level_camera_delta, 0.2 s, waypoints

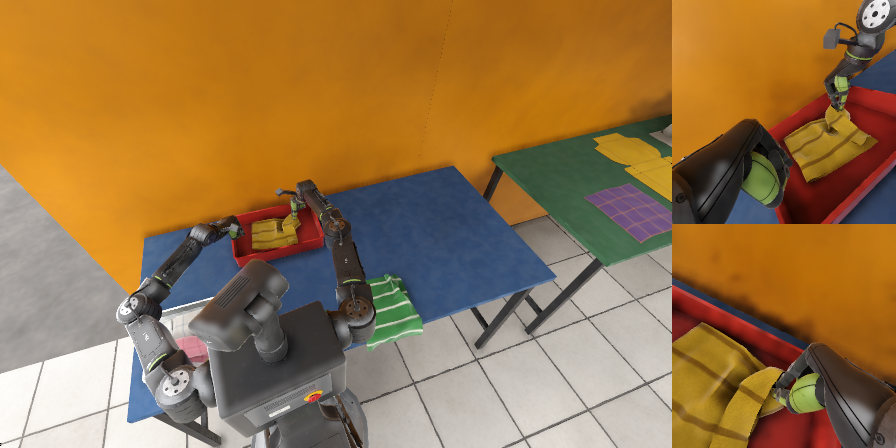R -208 1055 999, -16 95 -25, -26 20 94, 0, tips 15 38 125, 17 51 125, 6 45 63, -10 43 56, -22 42 51. L -393 978 831, 30 94 19, 6 18 -98, 0, tips 21 -44 80, 17 -48 124, 6 -43 75, -10 -41 66, -22 -39 60. Base. Camera 1909, -1 74 67, 100 2 0

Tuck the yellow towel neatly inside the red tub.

R501502501501500500501t502524490i505477489m500500500r500500500l501500500 L501500500t500500500i500500500m500500501r500500500l500500500 B500500500
